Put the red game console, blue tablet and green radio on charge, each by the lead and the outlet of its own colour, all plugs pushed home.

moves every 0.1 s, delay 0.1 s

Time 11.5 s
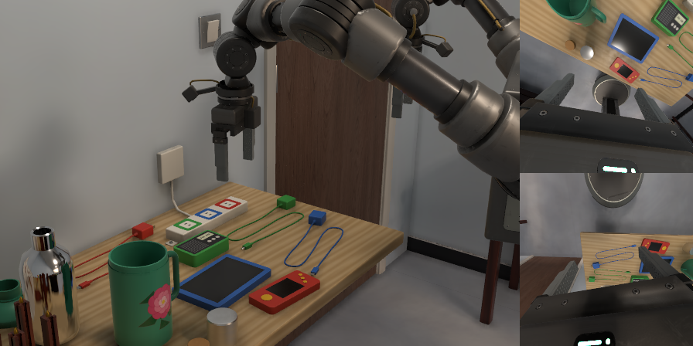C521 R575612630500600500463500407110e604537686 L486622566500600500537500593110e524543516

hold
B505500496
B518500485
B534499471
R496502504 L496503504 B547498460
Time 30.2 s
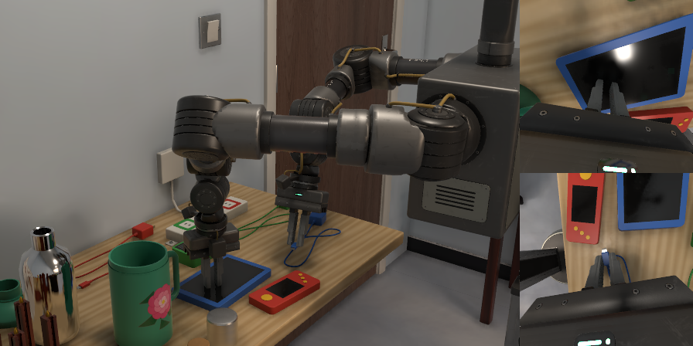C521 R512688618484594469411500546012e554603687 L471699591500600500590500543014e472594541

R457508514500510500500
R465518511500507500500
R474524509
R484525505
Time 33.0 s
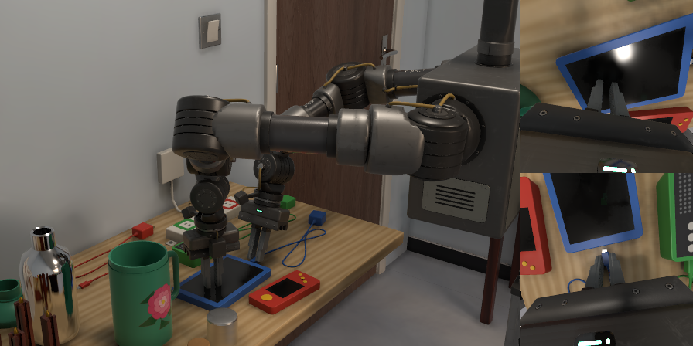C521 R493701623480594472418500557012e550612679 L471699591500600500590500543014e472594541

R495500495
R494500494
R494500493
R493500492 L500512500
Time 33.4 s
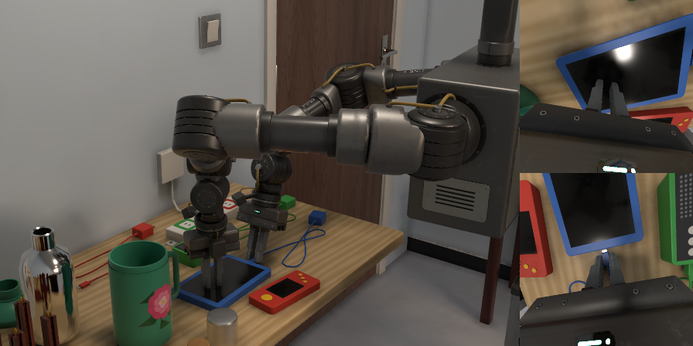C521 R493701622481594473418500557012e549611677 L471699591500600500590500543014e472594541

R492500491
R492500491
R493500493
R494500493
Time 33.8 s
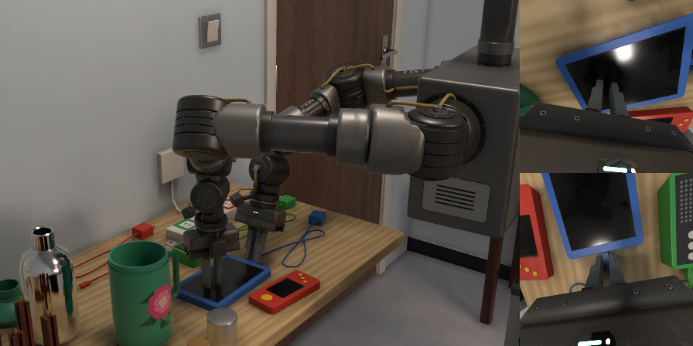C521 R492701621482595473418500557012e548611675 L471699591500600500590500543014e472594541

hold
hold
R495500495
R497500496498499502514
R497500497
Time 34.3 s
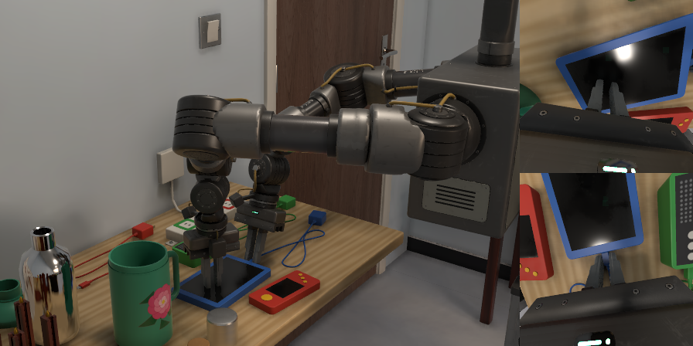C521 R492701621482595473418500557012e548611675 L471699591499600500590501543014e472594541

hold
R497501499499500500500
R498500499 L501511499
R498495499 L501507499
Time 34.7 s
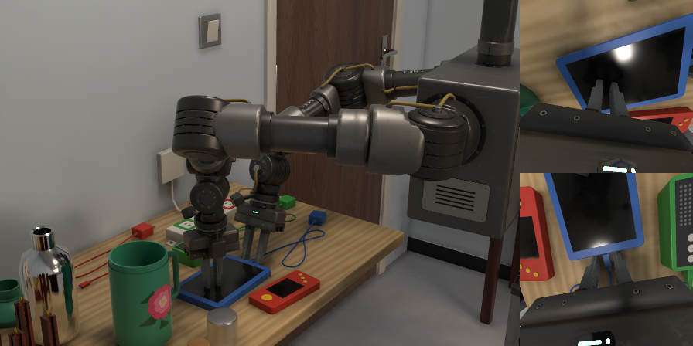C521 R491701620481594472418500557026e548611676 L471699591500600500590500543014e472594541

R498488499 L501502499
R498479499 L501492500e501492501
R500473500e500480505 L501481500e501484499
R501473500e500480504 L501472500e501479496
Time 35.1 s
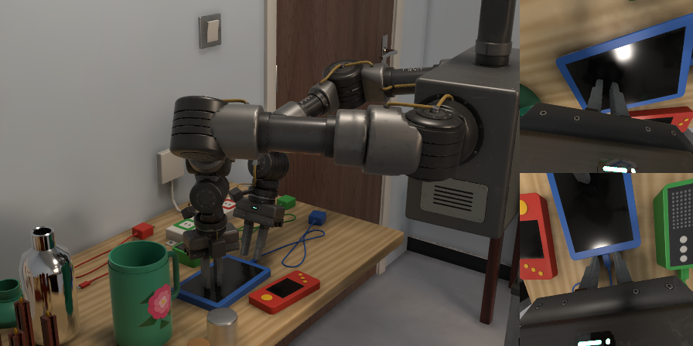C521 R491695620481594472418500557026e548607677 L471698591500600500590500543014e472591541

R501481500e500486502 L501472500
R501492500e500493501 L500480500
Re501496501 L499486500
L500493500
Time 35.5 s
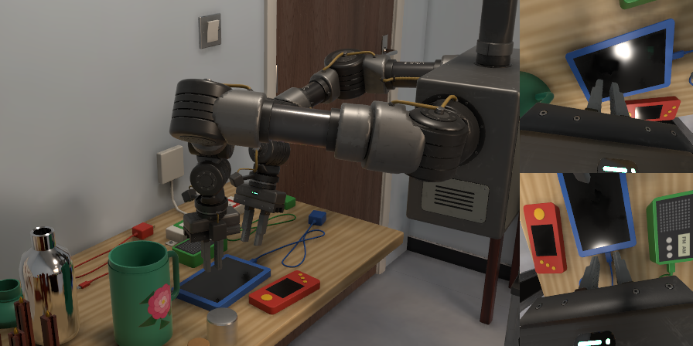C521 R491688620481594472418500557026e548603678 L471688591499600500590501543014e473586539

hold
R500500500
hold
hold
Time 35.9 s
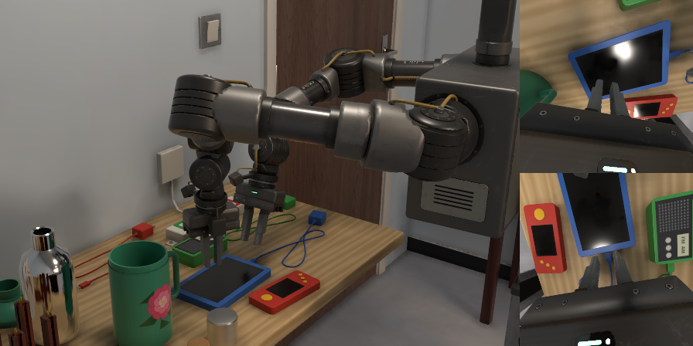C521 R491688620481594472418500557026e548602678 L471686591500600500590500543014e473585539

hold
L500500500
R502499499
hold
hold
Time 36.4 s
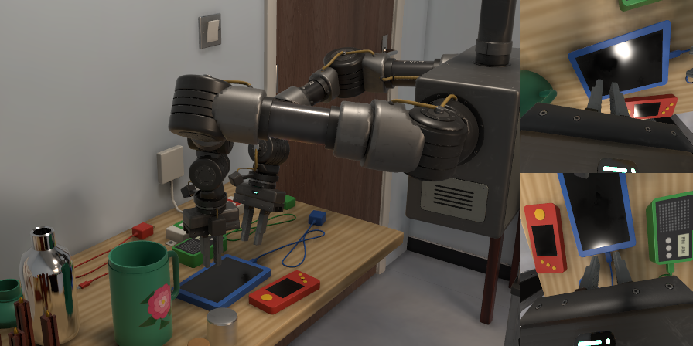C521 R491688620481594472418500557026e548602678 L471687591500600500590500543014e473585539

hold
R500493500
R500483500
R500468500
R501457500
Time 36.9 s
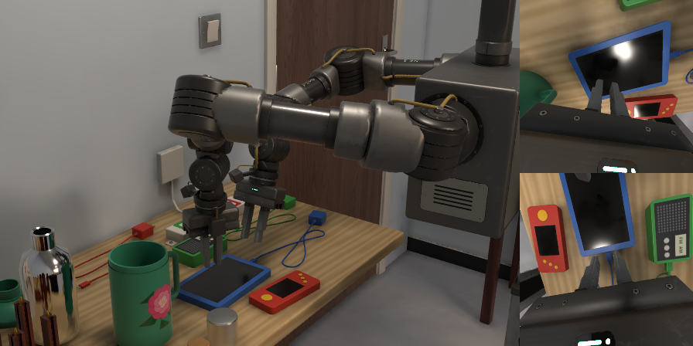C521 R491684620481594472418500557026e549598679 L471687591500600500590500543014e473585539

R500449500
R500446500
R500444500
R500444500
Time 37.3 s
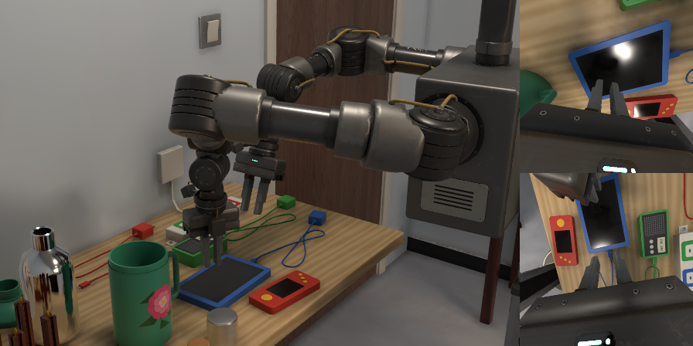C521 R491664620480594472418500557026e550584680 L471687591500600500590500543014e473585539

R500447500
R500451500
R500462500
R500474500
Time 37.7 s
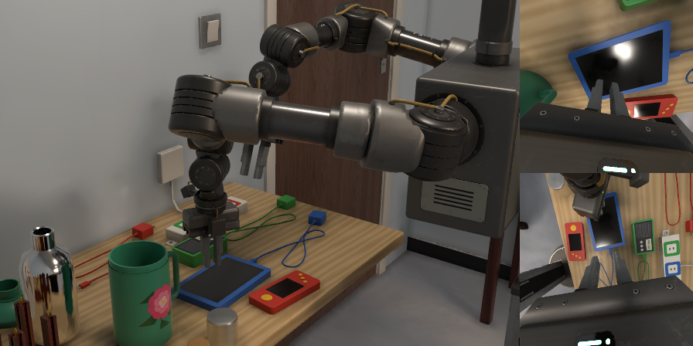C521 R491645620481594472418500557026e552574679 L471687591500600500590500543014e473585539

R501488500
R500495500
hold
hold
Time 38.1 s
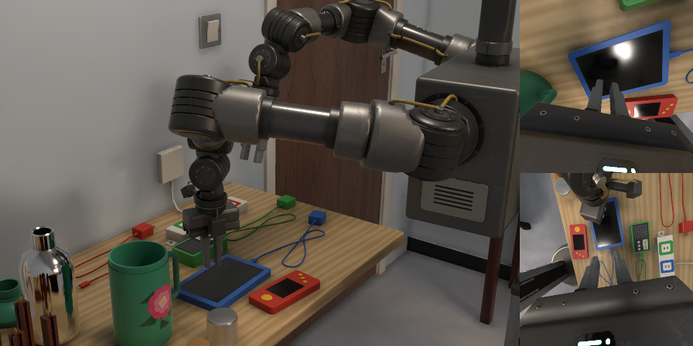C521 R491638620481594472418500557026e553569678 L471687591500600500590500543014e473585539

hold
R500499499 L500498500
R500494500e500495500 L500494500e500494501
R500487500e500488500 L500488500e500487501
R501480500e500480501 L500481500e500481501
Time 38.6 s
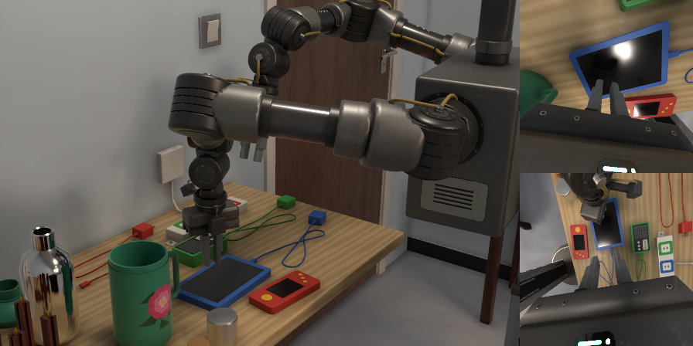C521 R491636620481594472418500557026e553567678 L471684591500600500590500543014e473582539

R501476500e500476500 L501475500e500477500
R501471500e501472500 L501470500e500473499
R500469500e501471499 L500469500e501471500
R500473500e501474500 L500473500e500474500
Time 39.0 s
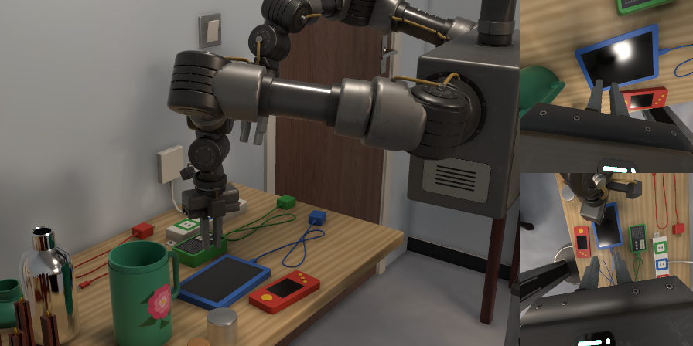C521 R491626620481594472418500557026e553559678 L471675591499600500590500543014e473575539

R500476500e500477500 L500477500e500477501
R500478500e500477500 L500478500e500478501
R500478500e500477500 L500478500e500478501
R500476500e500476500 L501476500e500476500
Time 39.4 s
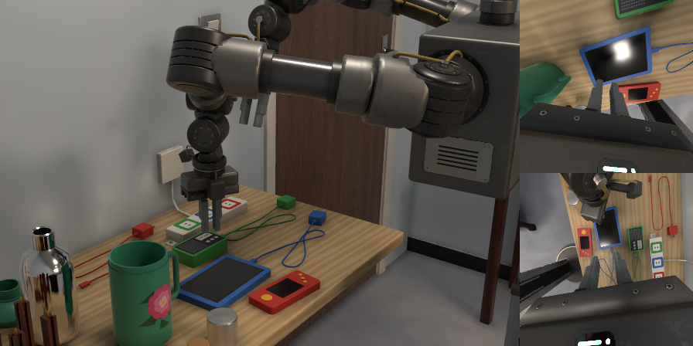C521 R491617620481594472418500557026e553549678 L471665591500600500590500543014e473565539

R501475500e500476500 L501475500e500476500
R501477500e500477501 L500477500e500477501
R500477500e500477500 L500476500e500477501
R500477500e500477500 L500477500e500477501
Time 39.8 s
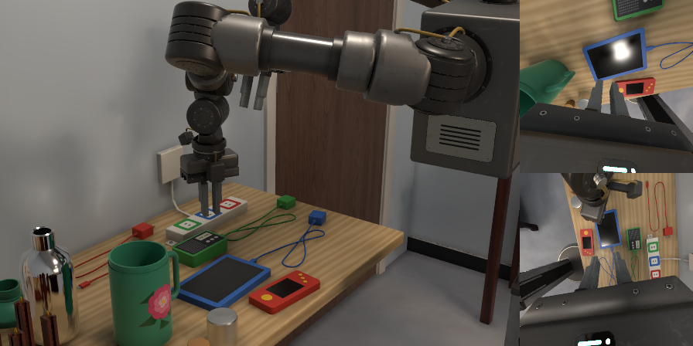C521 R491607620481594472418500557026e553540678 L471656591500600500590500543014e473555539

R500478500e500478500 L500478500e500478500
R500483500e499481501 L500483499e500482501
R500489500e499487501 L500488500e500487502
hold
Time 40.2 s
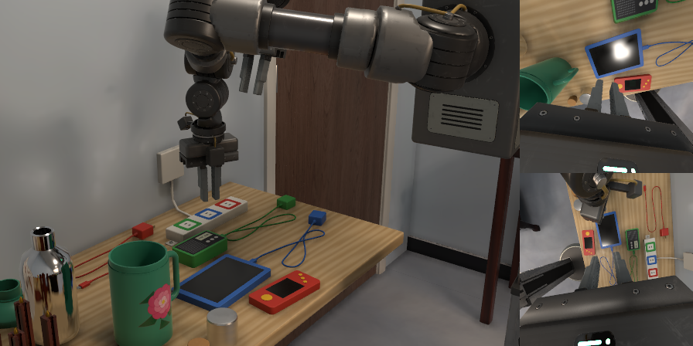C521 R491599620481594472418500557026e553531678 L471647591500600500590500543014e473547539

hold
L500500500
hold
hold
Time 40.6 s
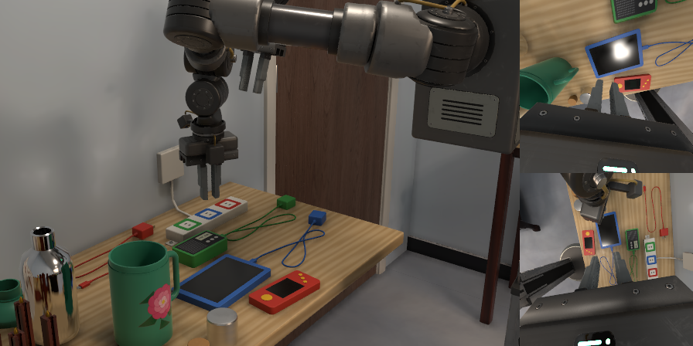C521 R491599620481594472418500557026e553530678 L471647591500600500590500543014e473545539

hold
B500500508
B500500523
B500500542
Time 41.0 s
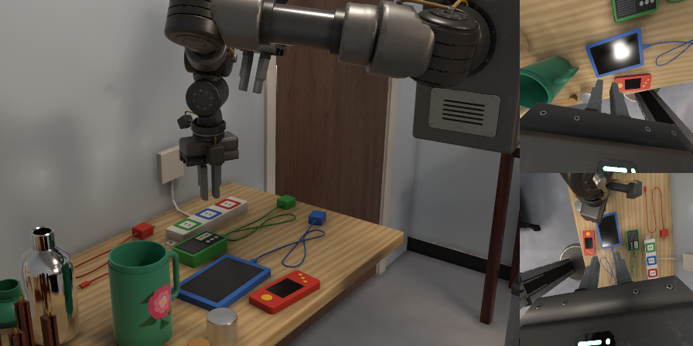C521 R491599619481594471417500556026e552530678 L471647589499600500590500544014e473545538

R499499496 L499500497 B500500556
L499500495 B500500563
B500500563
B501500555
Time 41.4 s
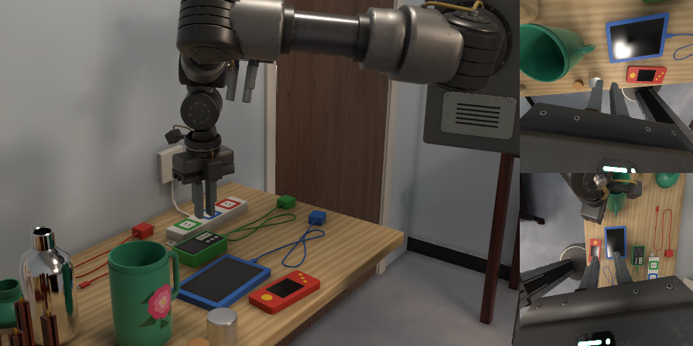C521 R484599594487594469408500539026e534530663 L470647561500600500580500560014e483545511

B501500540
L501499504 B501500522
R500500504 B504500512
R500500504 L500499504 B514500517
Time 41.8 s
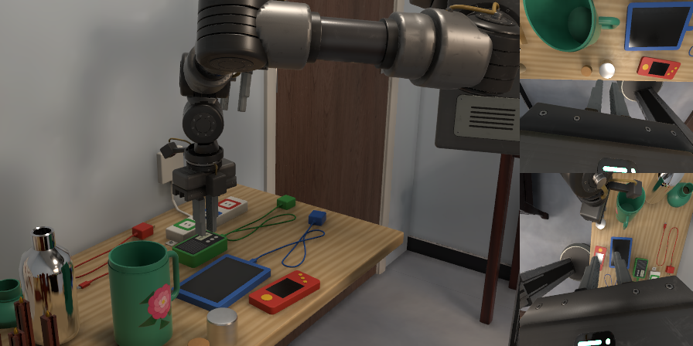C521 R483599583489594468405500532026e527530657 L472647550499600500575500566014e488545501

R499501502 L499500501 B528501534
R496502499 B541502554
L494504496 B550503568
B555504575
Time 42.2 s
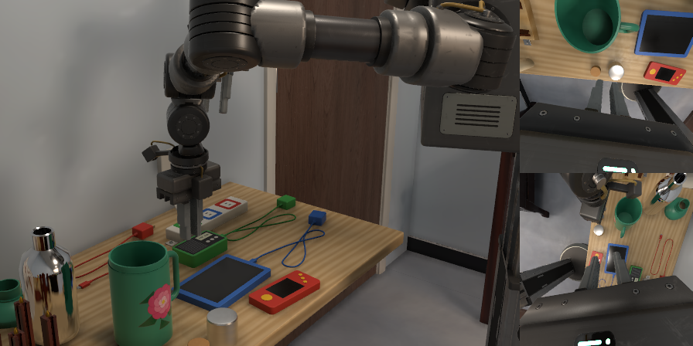C521 R472598576492594466403500523026e511530653 L463647541499600500569501573014e484545494

L500501497 B559505580
L502499499500500500500 B558505577
L503498500 B553505569
B543504556
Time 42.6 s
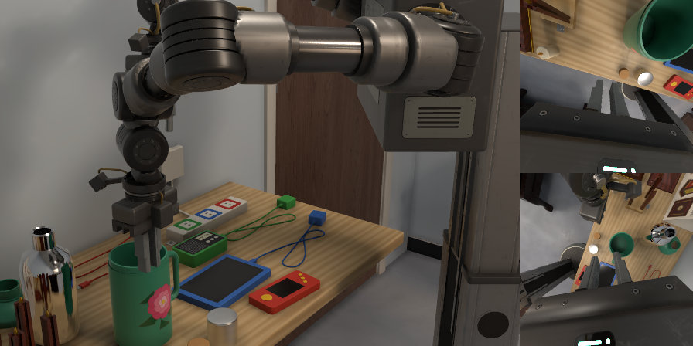C521 R448599546501594466400501500026e466530629 L448647510500600500550500587014e480545468

L502499501 B533503541
L502498502 B520502523
R504497503
R504497505 L503497505
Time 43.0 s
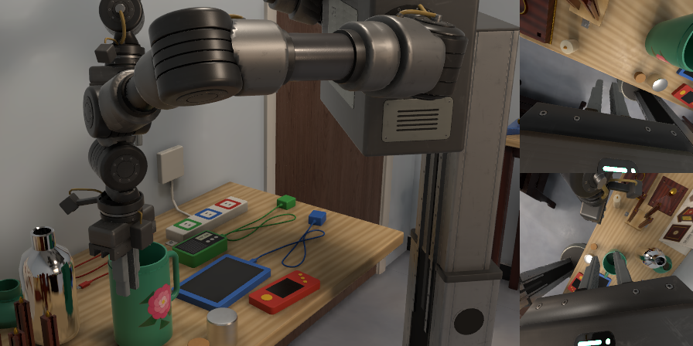C521 R442599533504594466400501492026e453530618 L445648498500600500542500591014e480545460

hold
hold
hold
hold
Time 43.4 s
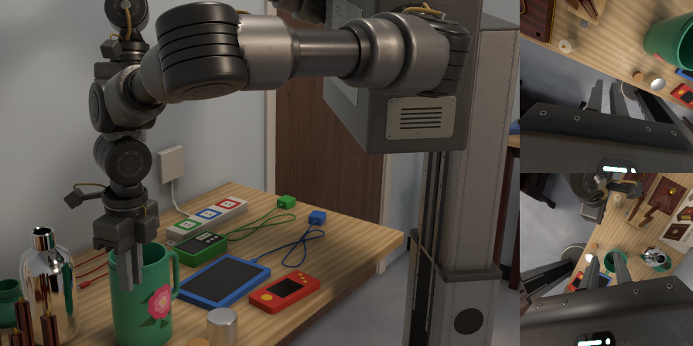C521 R443598536503594466400500492026e453530619 L446647500500600499543501590014e479545461

hold
hold
hold
hold
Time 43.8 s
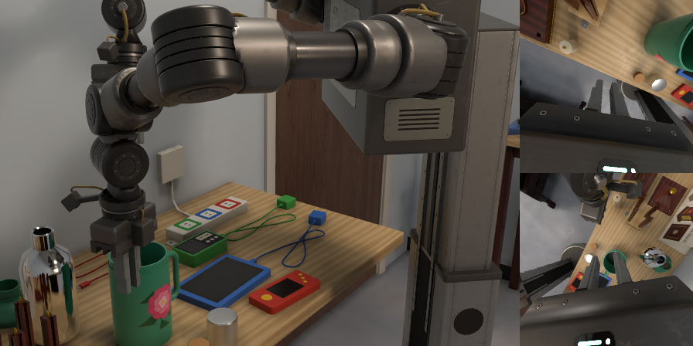C521 R443599535503594466400500492026e453530619 L445647500500600500543500590014e479545461

hold
R496507503500502500506 L504504506501504500500 B500500500
R493515509500504500500 L510507514502508500500
R489526518501506500500 L519513527503514499500
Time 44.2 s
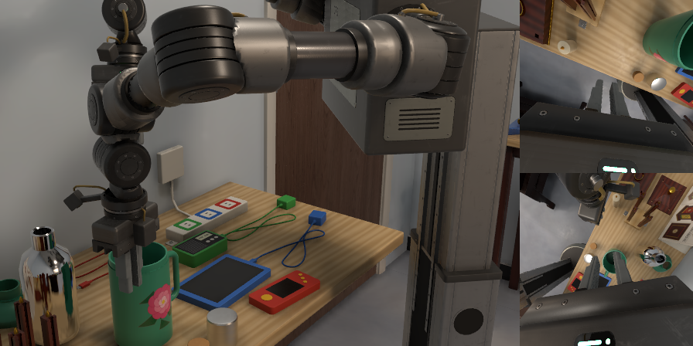C521 R442600536502594466400500494026e453530620 L446648501500600501546500589014e479546461

R485535524501508500500 L526516536504519499500
R481542528501510500500 L531521543505521500500
R479546530501510500500 L532522545505521500500e489517517
R479546529500509500500 L533522546505521500500e487517521
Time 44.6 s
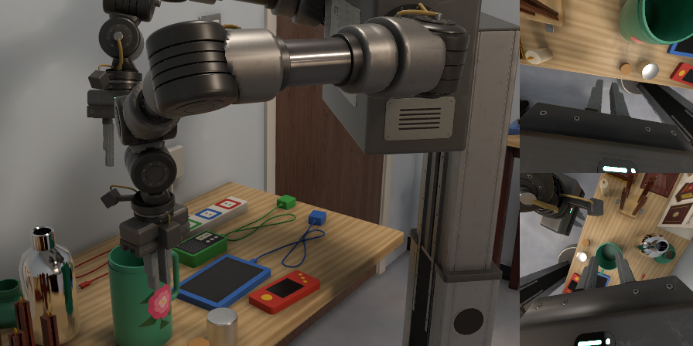C521 R435614545499594467400500505032e450539626 L457655516501600506566495575014e477551464

R479547530500509500500 L534522546505521500500
R479546530500509500500 L535522547506520501500
R480546531501509501500 L534522547505519501500
R479546530501509501500 L534522546505519501500
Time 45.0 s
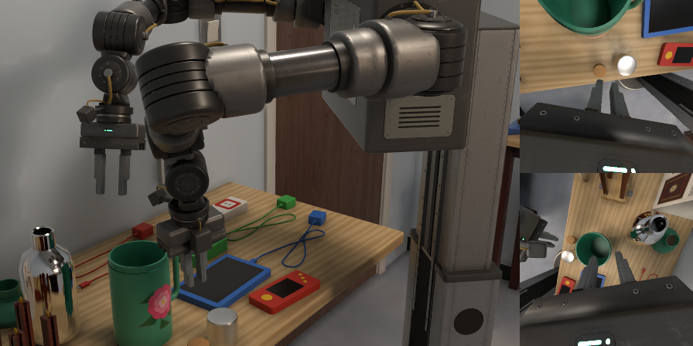C521 R427633557495595468402501517032e447551635 L470664534503599512585491553014e472559473

R479547530500509500500 L534522546505519502500e490527535
R479546530500509500500 L533522545506518502500e493528535
R480546530500509501500 L533522545506519502500e495529537
R480546530500508501500 L534522546506520503500e497530538
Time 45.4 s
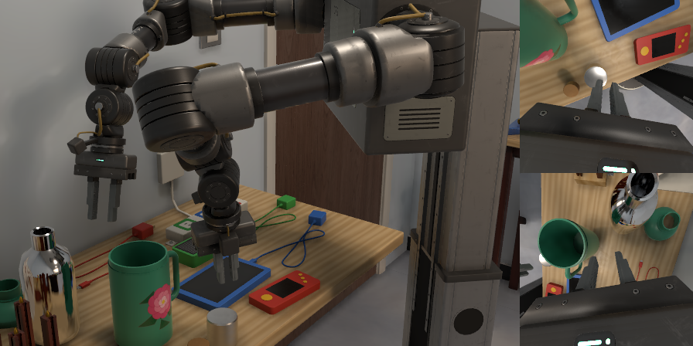C521 R419652569491595469404501529032e447563643 L483673552505598518595490528014e468570487

R480545529499509501500 L534522545506520503500
R480546530499509500500 L534523546506521504500
R480546530500510501500 L533524545507522504500
R479546529500510501500 L531524543507521505500
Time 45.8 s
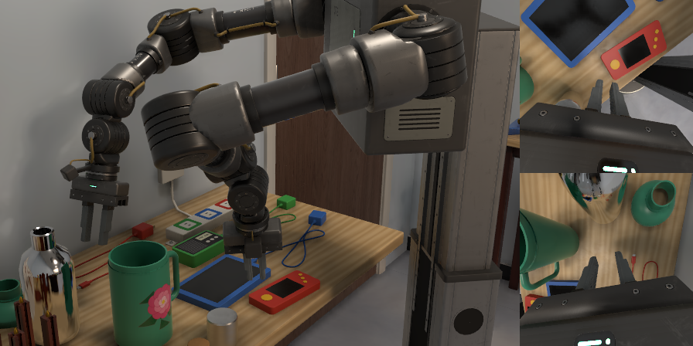C521 R411670581487595470409501541032e449575648 L497682570506597524600494499014e468583502

R479546529500511501500 L528524539506519504500
R481544528499510501500 L522519530504513503500e513531520
R482540525499509501500 L514513520502507502500e511524510
R486531519499506501500 L507506509e506513504
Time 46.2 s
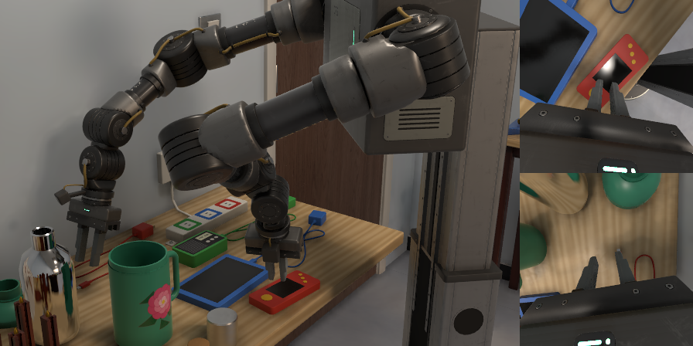C521 R403688593482594472415500553032e452587648 L507691584508595529597499477014e472595515

R491521512500504501500 L503502503501501500500e502504502
R495511506
hold
hold
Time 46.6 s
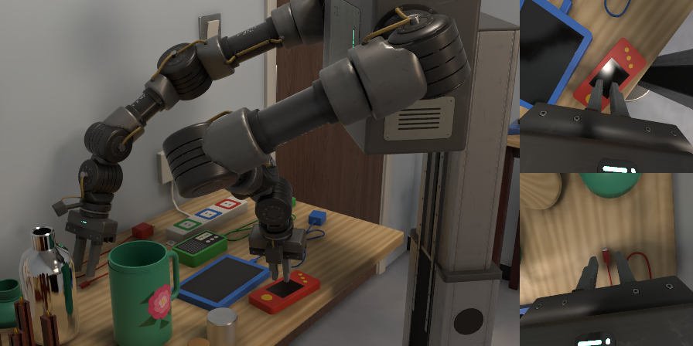C521 R399696597480594472418500557032e455594646 L508692586508595530597500475014e474599515

R500499500500500500500
hold
hold
hold
